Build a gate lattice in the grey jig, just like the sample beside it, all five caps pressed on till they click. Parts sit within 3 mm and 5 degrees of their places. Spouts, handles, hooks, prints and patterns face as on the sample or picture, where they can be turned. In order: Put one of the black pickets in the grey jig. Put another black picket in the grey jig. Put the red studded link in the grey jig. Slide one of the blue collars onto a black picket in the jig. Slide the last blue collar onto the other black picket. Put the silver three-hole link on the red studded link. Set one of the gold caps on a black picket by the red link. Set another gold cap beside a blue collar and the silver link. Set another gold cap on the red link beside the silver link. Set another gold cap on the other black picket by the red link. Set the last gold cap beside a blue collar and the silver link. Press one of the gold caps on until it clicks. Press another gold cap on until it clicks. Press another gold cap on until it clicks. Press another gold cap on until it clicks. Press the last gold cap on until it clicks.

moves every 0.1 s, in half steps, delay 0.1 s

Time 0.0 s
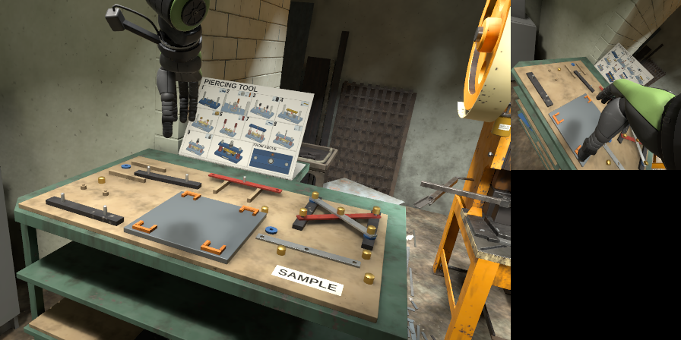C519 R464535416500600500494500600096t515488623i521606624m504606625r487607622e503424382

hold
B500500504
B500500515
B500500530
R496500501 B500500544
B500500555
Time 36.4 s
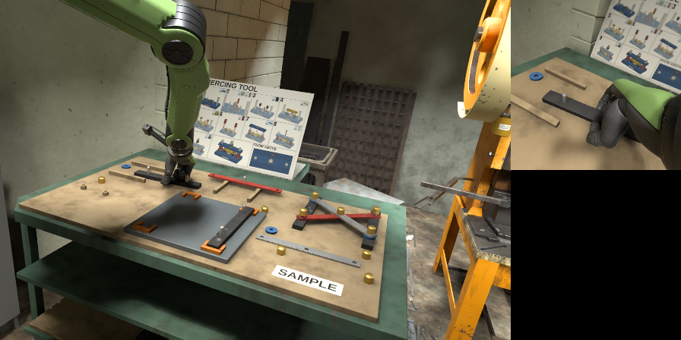C519 R446601503470595506527503596011t517528606i518564608m507544573r490540566e463499430

Rm500500497r500500497
Rt501513495m500500497r500500497
R500494500500498500500i503486493m500500497r500500497
R501486502499492503500m500500497r500500497
R501476502495484504500
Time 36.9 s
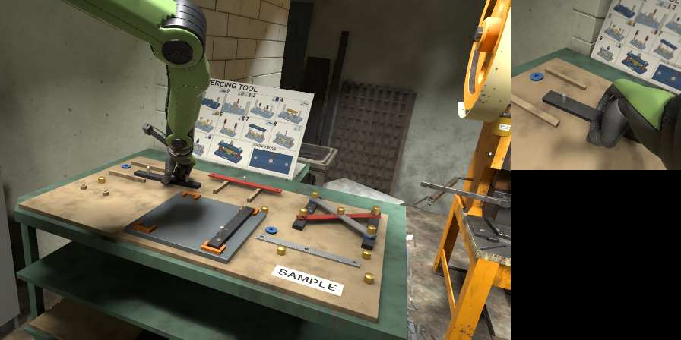C519 R446600503469595505526503597010t517528607i518564609m507544568r490540561e463499430

R499466503491478504500m500500497r500501497
R498456505489474504500
R499456507488472507500m500500497r500501498
R500458506488472507500
R500458504490472506500m500501498r500501499
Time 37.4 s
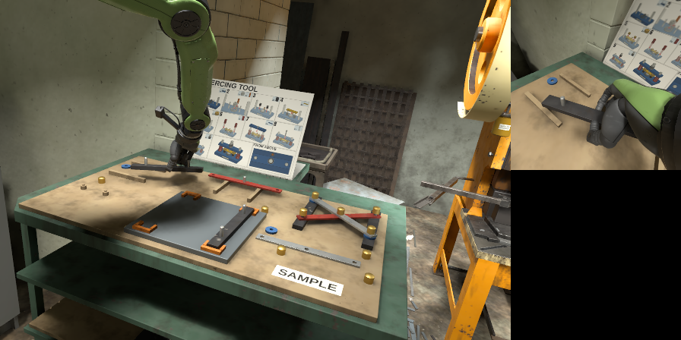C519 R445590504465593489503513599010t517528607i519564609m507544564r490541557e463488438

R499458503491472506500
R499458503491474506500
R499468503493480505500
hold
R500496500
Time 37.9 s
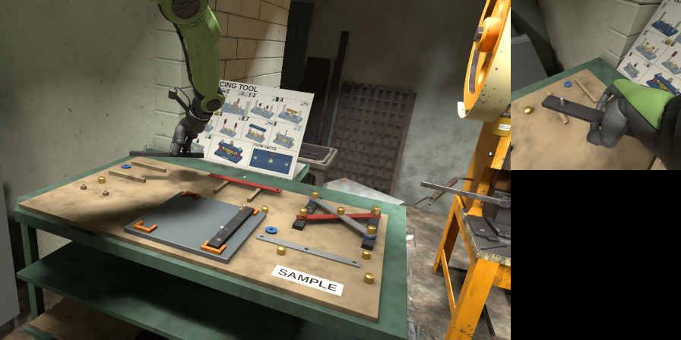C519 R445581504465590474480520596011t517529607i519564609m507545563r490542556e459480445

hold
hold
hold
B500500499
B500500490
B500500473
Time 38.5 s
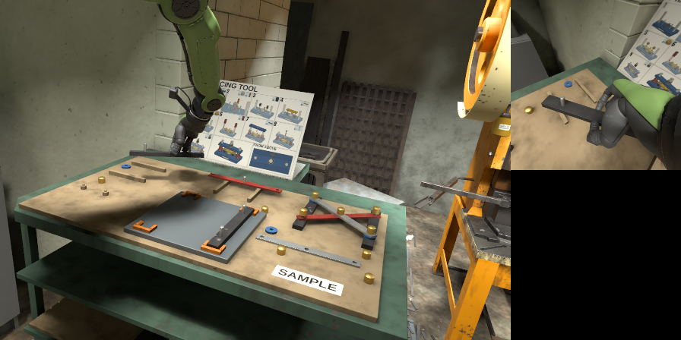C519 R445581504465590474480520596011t517529607i519564609m507545563r490542556e459481446

R504496499 B500500455
B500500443
R505498496 B500500438
B500500440
B500500448
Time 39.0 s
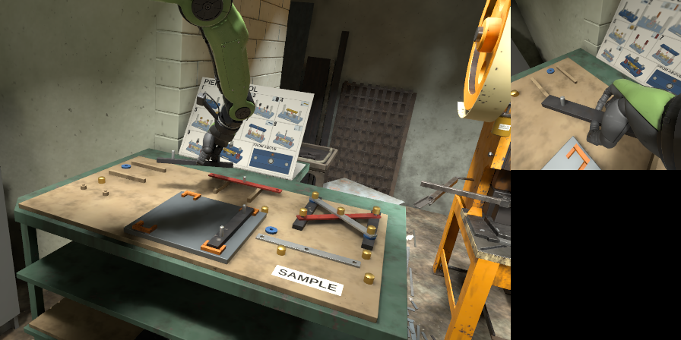C519 R470581489461590481497520598011t517529607i519564609m507545563r490542556e473481430

R496496501t503512494r500501499 B500500462
R496496501 B500500481
hold
R495496504
hold
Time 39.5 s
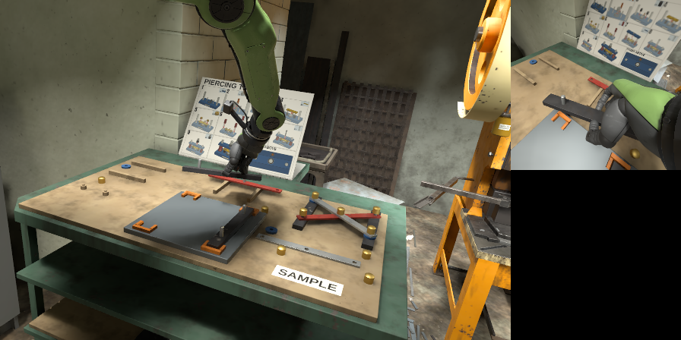C519 R486581477459590486509520598011t518529607i519564609m507545563r490543556e482481417

hold
hold
R493500516501512497500
R488504535502526495500
R482504546503536492500
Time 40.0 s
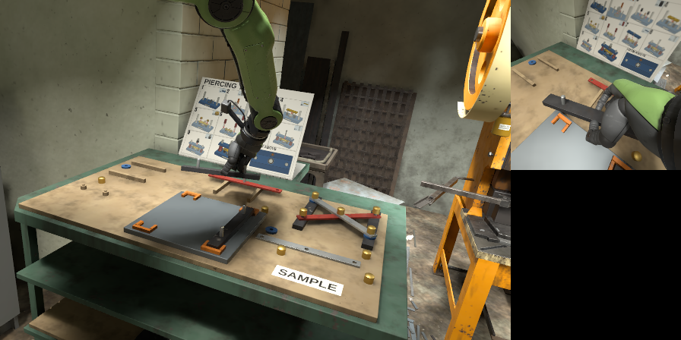C519 R485582479459590487512519597011t518529607i519564609m507545563r490543556e482480418

R480502547505540491500
R480500540507542491500
R480500530508542493500
R480500519510540494500
R480500508510538494500
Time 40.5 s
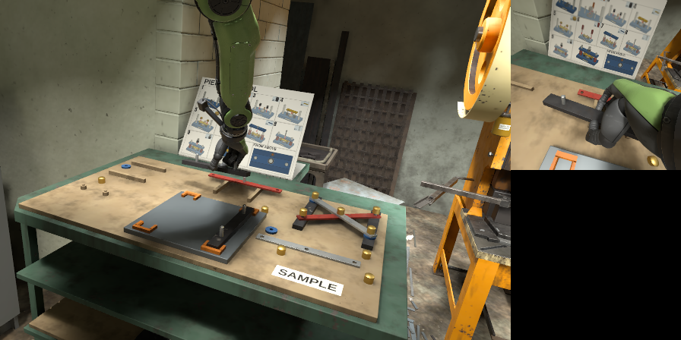C519 R479583490464593506548513587011t519529607i519564609m507545563r490543556e480478421

R481500495510538494500
R482500481510538494500
R481502469509536494500e505512485
R480500461509536494500e505512485
R480496450509536494500e505512485
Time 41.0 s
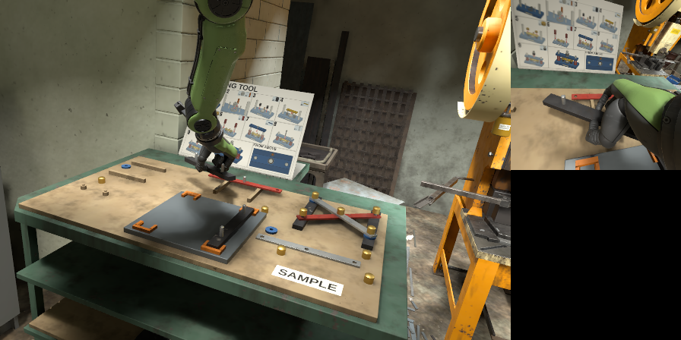C519 R475584488475593525576502565011t519529607i519564609m507545563r490543556e481479419

R479492442509536496500e506514483
R476490434510538498500e507520474
R474490431510538498500e508534456
R473490427508540499500e507550441
R470488424506542500500e501560433
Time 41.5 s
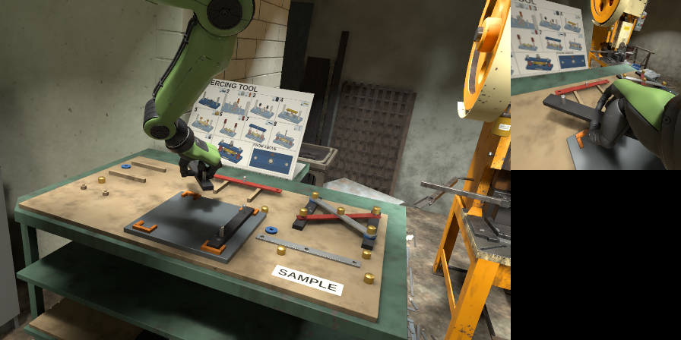C519 R469582473490591540594495534011t519529607i519564609m507545563r490543556e483485411

R467488427507546501500e493572428
R465490434506548504500
R463496444504548505500
R463504456502546506500
R469520471498544505500
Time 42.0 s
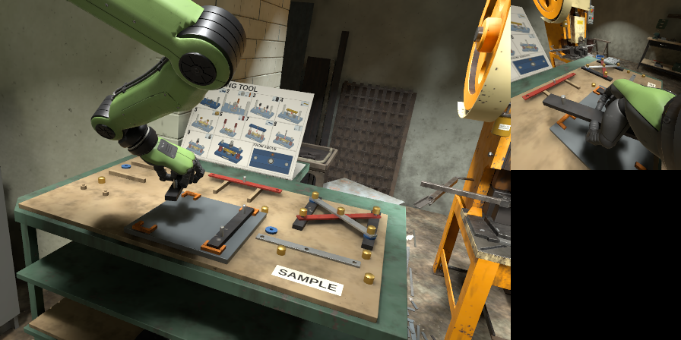C519 R461580455507589545600497491011t519529607i519564609m507545563r490543556e479505392

R476536484493540505500
R486544493494526507500
R495540498496510506500t500512494
R499522498497502503500
R499506498
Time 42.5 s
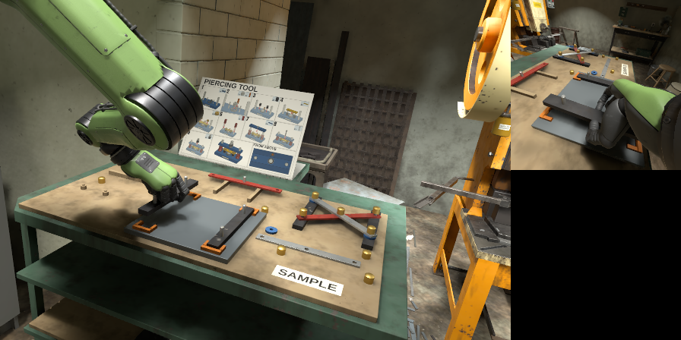C519 R456590450515591538593501462011t518529607i519564609m507545563r490543556e466524385

hold
hold
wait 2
R499496498
hold
R497496497
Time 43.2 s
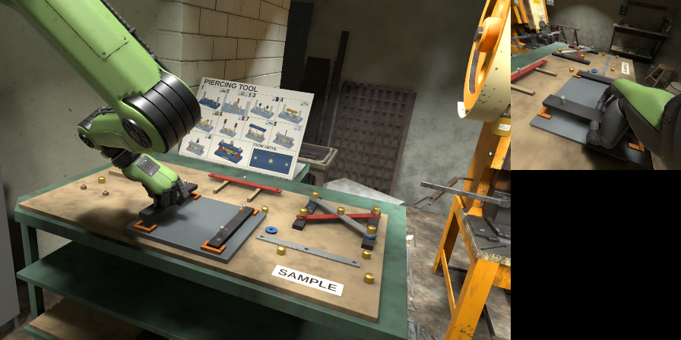C519 R456591450514591538593501463011t518529607i519564609m507545563r490543556e466525385

hold
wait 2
R500494500500498500500
R498492501500496500500
R498492501
hold
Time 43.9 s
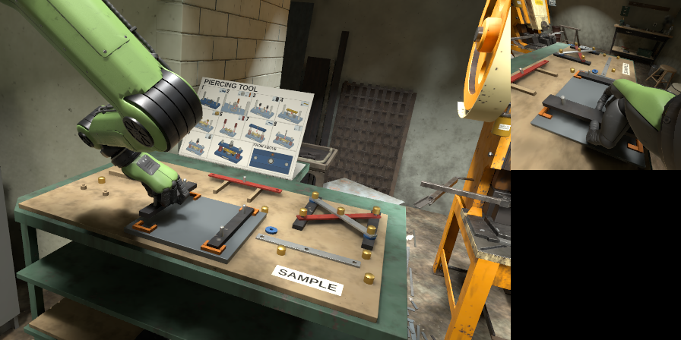C519 R456590450514591538593501464011t518529607i519564609m507545563r490543556e466524385

hold
R499496498500500500500
R499498498
R497508499e500510500
R497522499e500526500
R497530499e501536502
R498528501e501534502
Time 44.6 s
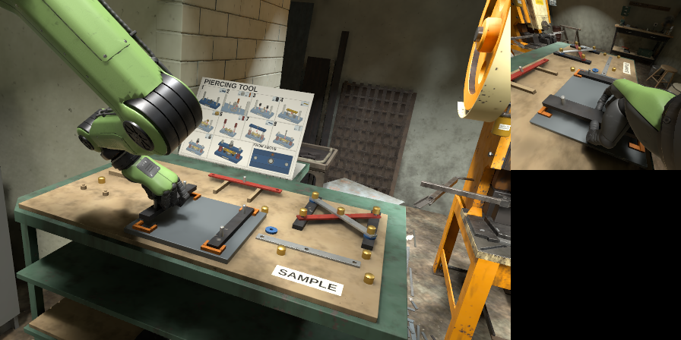C519 R456592450514592538593501464011t518529607i519564609m507545563r490543556e467526385

R498516501e500522500
Re500508500
hold
hold
R499498498
Rt501512495
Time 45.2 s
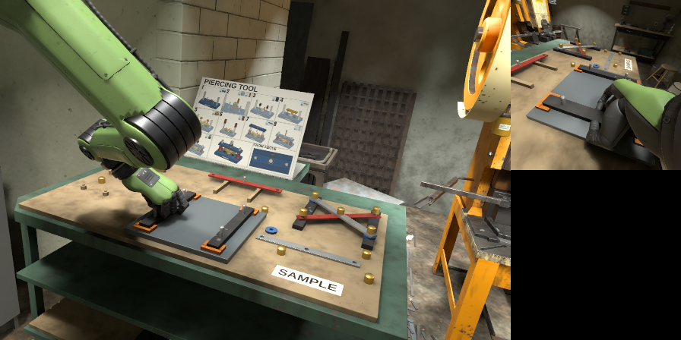C519 R456597450514591538593501464011t518529607i519564609m507545563r490543556e467531385

R499500498t500506498i500493497
Rt500499500i500500501
Rt500498500i500502500
Rt500497500i500503500
Rt500496499i500504499
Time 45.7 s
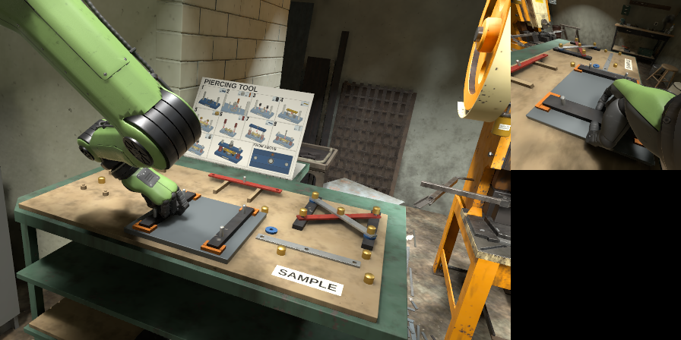C519 R456597450514591538593501464013t518527607i518565609m507545563r490543556e467531385

Rt499493499i499507499m500499503r500498502
Rt499496499m500499506r500499505
Rt499499500i499503499m500500507r500497508
Rm500500506r500498507
Rm500500505r500499505
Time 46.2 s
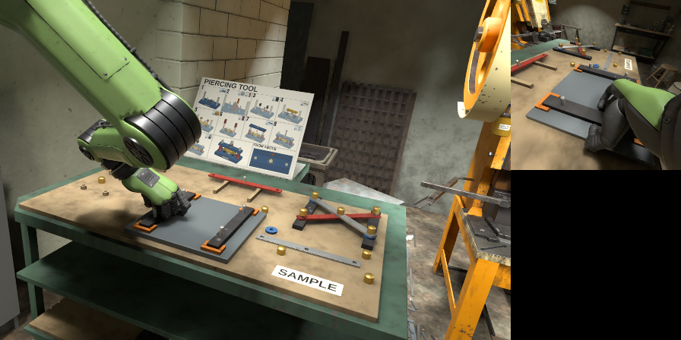C519 R456597450514591538593501464022t517521606i517572608m507544569r490540562e467531385

Rm500500504
hold
Rr500500501
Rr500500502
Rt500501500i500499500
R500488500501500497500t500502499i500498499r500501500
R500470500502498495500t501505498i501495498m500500498r500501498
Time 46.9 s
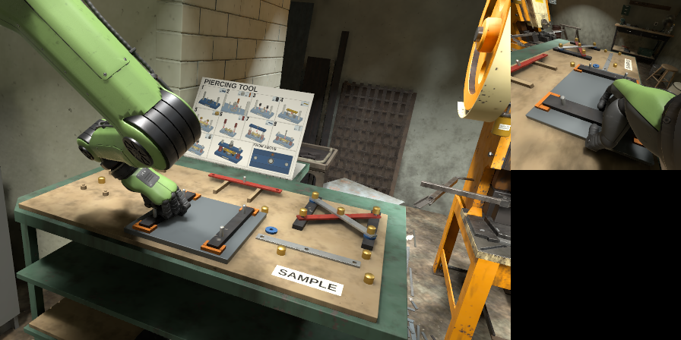C519 R456597450514592538593501464021t516522607i517572608m507544574r490540567e466531385

R503448503505492491500t501509497i501492497m500500497r500500497
R507428508508484488500t501509498i501492498m500500497r500500497
R519426527511474485500t500497502i499503502m500500502r500500502
R535440555510466481500m500500502
R544458579508462482500m500500503
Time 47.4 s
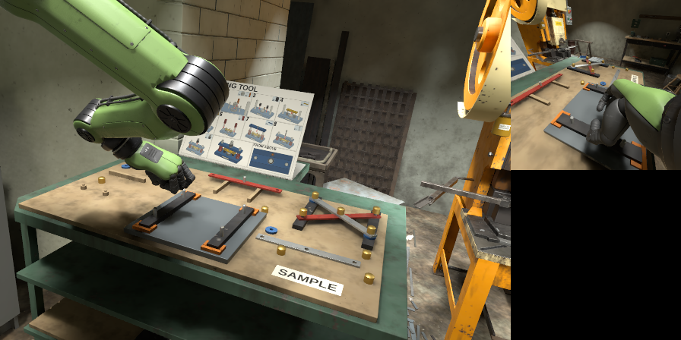C519 R459580455517587547597493479012t517528606i517567607m507544573r490541565e475519391

R545470592509466484500
R543478597507470486500
R542482600506472489500
R542484600505472491500
R542484600506474493500
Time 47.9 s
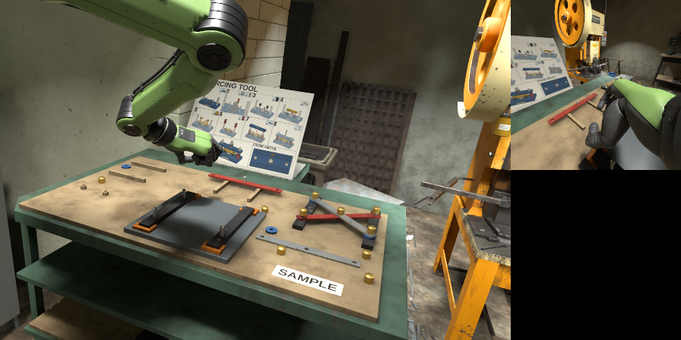C519 R471573481512581557598480508018t517524607i517570608m507544575r490541566e482498410

R541484598505474496500
R543482597504474499500
R544480590503474501500e486452551
R543478582501476502500e484454547
R540478574497476503500e491478525
